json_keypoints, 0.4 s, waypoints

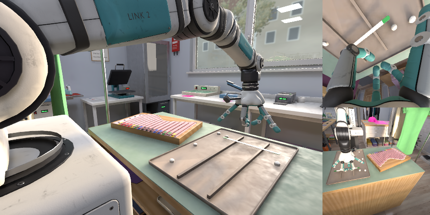R 792 25 77, 0 -5 -100, 100 1 0, 22, tips 0 -19 133, 113 -37 129, 11 15 133, -11 16 133, -109 -35 133. Base. Camera 100 -234 299, 62 75 -21, 77 -64 -2
{"arm": {"points": [792.0, 31.2, 197.1, 771.3, 24.8, 77.3, 813.5, 25.1, 77.4], "thumb": [0.0, -19.1, 133.3], "index": [112.8, -36.5, 129.1], "middle": [11.2, 15.5, 133.0], "ring": [-11.2, 15.5, 133.1], "little": [-108.6, -34.8, 133.2]}, "base": [0.0, 0.0, 0.000]}

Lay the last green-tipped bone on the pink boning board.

{"arm": {"points": [792.0, 31.2, 197.2, 706.5, 24.3, 77.1, 878.2, 25.5, 77.6], "thumb": [0.0, -85.2, 147.9], "index": [113.4, -37.1, 128.4], "middle": [49.8, 69.0, 147.7], "ring": [-49.8, 69.2, 147.9], "little": [-112.3, -36.0, 129.5]}, "base": [-0.1, 0.2, 0.000]}
